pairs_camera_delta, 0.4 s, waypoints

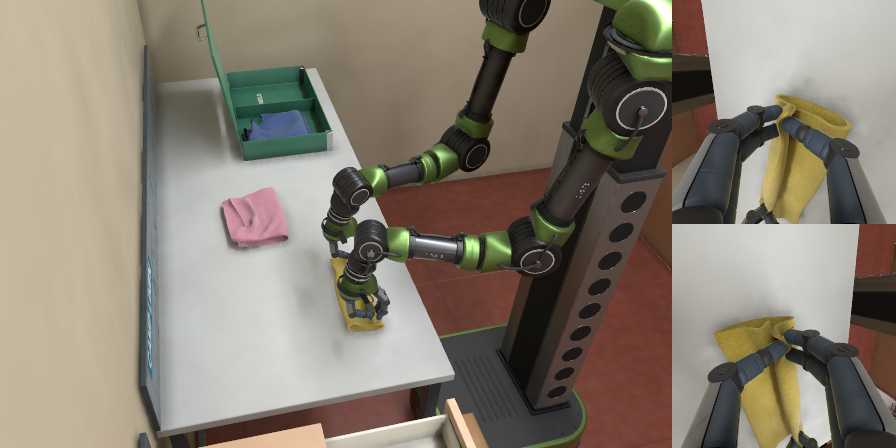R 49 85 1626, 34 66 67, 92 -36 -11, 0, tips 0 -6 141, 12 8 144, -12 8 144. L 88 215 1475, 35 66 67, -90 44 4, 0, tips 0 6 142, 12 -10 145, -12 -9 144. Base. Camera 1953, 1 -76 -65

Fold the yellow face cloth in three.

R: position x=-1 y=+4 z=+3 rotation rx=+0.0 ry=+0.7 rz=-0.8 thumb thumb_x=+0 thumb_y=+21 thumb_z=-13 index index_x=+0 index_y=-20 index_z=-10 middle middle_x=+0 middle_y=-20 middle_z=-10 | L: position x=-1 y=+3 z=+3 rotation rx=+0.3 ry=+0.6 rz=-0.7 thumb thumb_x=+0 thumb_y=-23 thumb_z=-14 index index_x=+0 index_y=+19 index_z=-9 middle middle_x=+0 middle_y=+19 middle_z=-9 | base forward=+0 left=+0 turn_left=+0.0
